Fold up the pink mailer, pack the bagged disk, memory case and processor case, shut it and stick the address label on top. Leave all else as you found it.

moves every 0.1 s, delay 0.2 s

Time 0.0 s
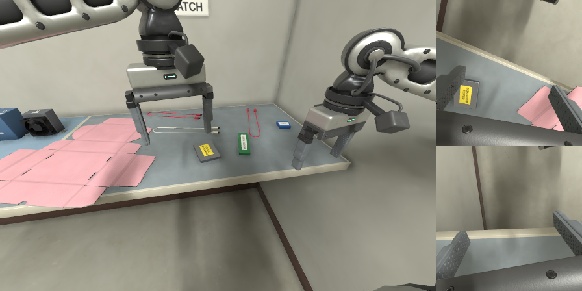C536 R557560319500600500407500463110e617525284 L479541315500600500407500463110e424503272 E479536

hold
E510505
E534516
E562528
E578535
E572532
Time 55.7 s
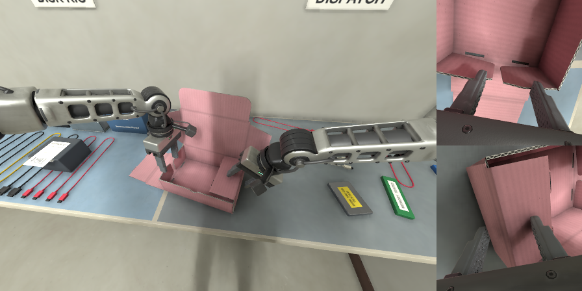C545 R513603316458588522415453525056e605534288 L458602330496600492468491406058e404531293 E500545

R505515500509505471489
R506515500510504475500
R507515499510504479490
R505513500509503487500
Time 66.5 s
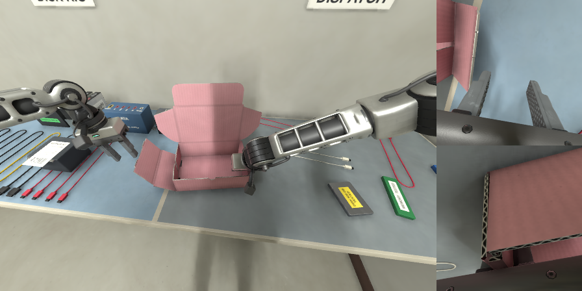C545 R522616337494589545400498491009e584527301 L426596329523597502403523491048e379531266 E500545

L540511504502500484508
L542501504502500484500
L541495504501500484508
L541493503501500484500
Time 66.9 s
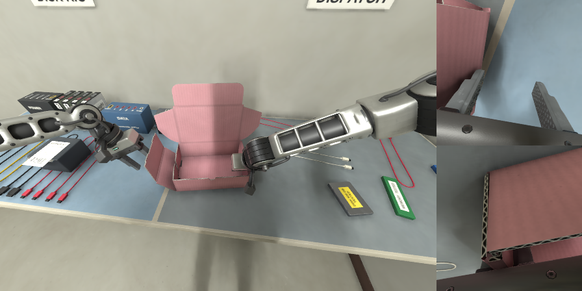C545 R522616337495589545400498491009e584527301 L441604331544590505411544491064e381537268 E500545

L539493504501500486504
L534495504501500494500e509500513
L529498503501500502491e512494518
L524503502502499511500e513490519
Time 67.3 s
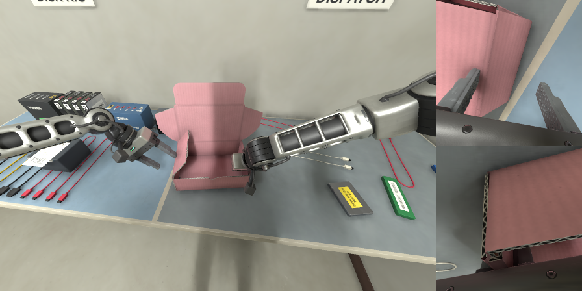C545 R522616337494589545400497491009e584527301 L457602333561579506422562492075e383541271 E500545

L516509501505498519490e515489520
L508513501509496526500
L501515500512495529490
L496515500515495529500
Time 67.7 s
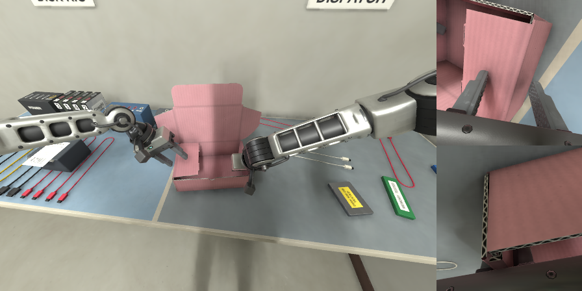C545 R522616337495589545400499491009e583527301 L466603333541590514410542493055e390536281 E500545

R500505500501500501500 L493515501516495526490
L493514501516495522500
L494513501516496517490
L495512500513498510500
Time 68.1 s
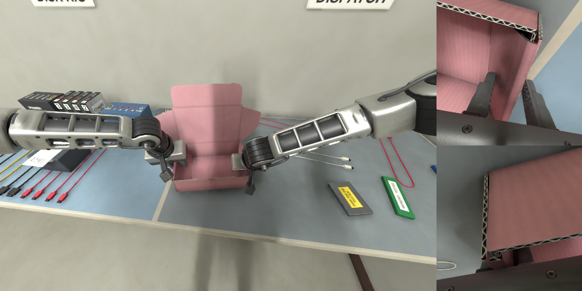C545 R522616337495589545400499491009e583527301 L465608333508594534401511492036e396533287 E500545

L494511500510499505487
L493511500
L492512500500499502490
L492512500498499502490
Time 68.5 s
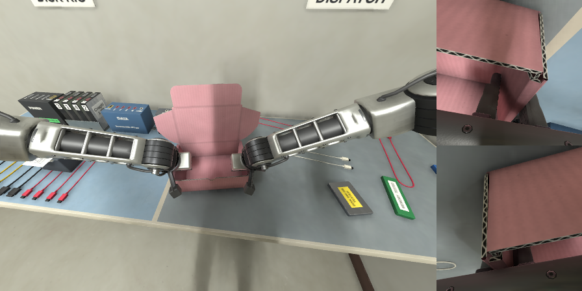C545 R521616338495589545400499491009e583527302 L464611333497586551400502491023e401536291 E500545

L492512500498498503490
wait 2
L492513500
hold
L492512500
L492510500
L492511500
L492512500
hold
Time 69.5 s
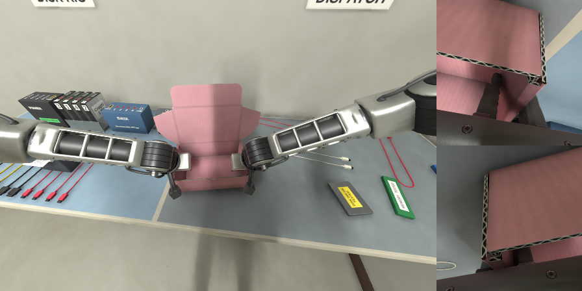C545 R521616338495589545400499491009e583527302 L464611333498586552400503491022e400537290 E500545

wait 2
L492508500
L492505500
L492503500498499503500
L492500500
L492499501
L494499501
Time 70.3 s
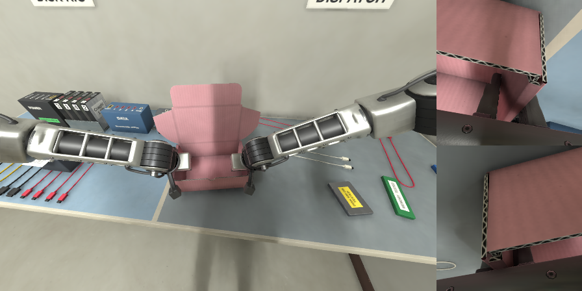C545 R521616337495589545400499491009e583527301 L464611333498586551400503491022e400536290 E500545

L494500501
hold
hold
hold
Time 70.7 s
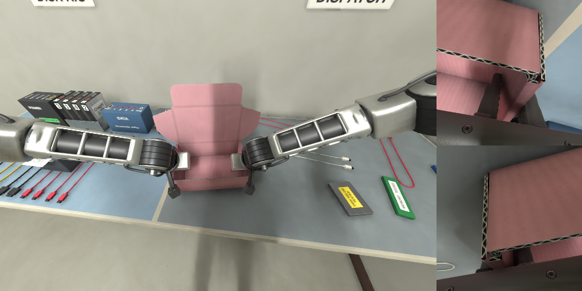C545 R521616337494589545400498490009e583527301 L464610333497586551400502491021e400536290 E500545

L495501501499499503490
L495501501499499502522
L498502502
L502503502
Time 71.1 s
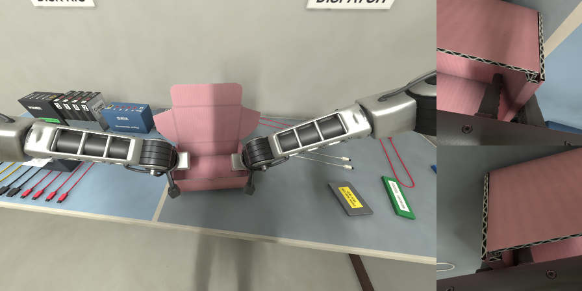C545 R521616337494589545401498490009e583527301 L464610333497586550400502490020e400536290 E500545

L506506501500500502500
L504509501
L502511501
L500512500
